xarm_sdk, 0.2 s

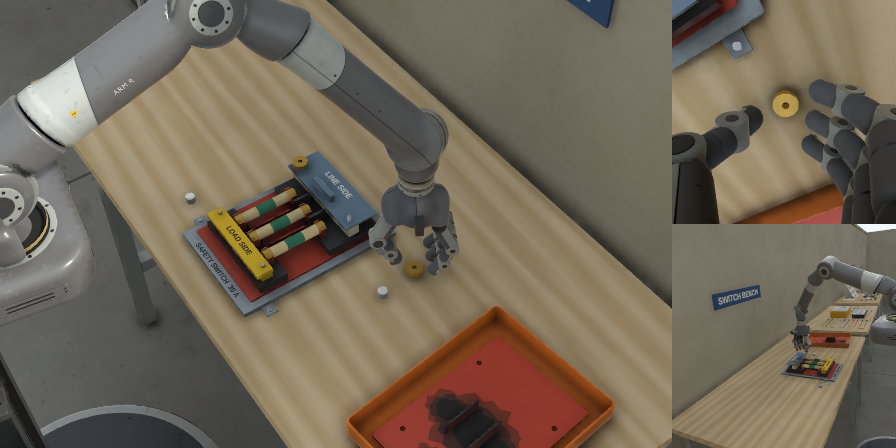R 681 -102 915, 0 0 -100, 93 -35 0, 40, tips 0 -32 176, 30 30 178, 0 31 178, -30 30 178. Base. Camera 136 -1093 2293, 25 61 -75, 91 -42 -4
arm.set_servo_cartesian([680.6, -102.4, 915.4, -180.0, 0.1, 69.2])
arm.set_gripper_position(222)
arm.move_thumb(0.0, -32.4, 175.7)
arm.move_index(30.3, 30.4, 178.0)
arm.move_middle(0.0, 30.7, 177.9)
arm.move_ring(-30.3, 30.3, 178.0)
base.move(0.0, 0.0, 0.0)

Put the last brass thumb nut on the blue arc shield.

arm.set_servo_cartesian([680.7, -102.4, 896.3, -180.0, 0.0, 69.2])
arm.move_thumb(0.0, -32.8, 175.4)
arm.move_index(30.3, 29.7, 178.2)
arm.move_middle(0.0, 30.8, 177.8)
arm.move_ring(-30.3, 30.0, 178.0)
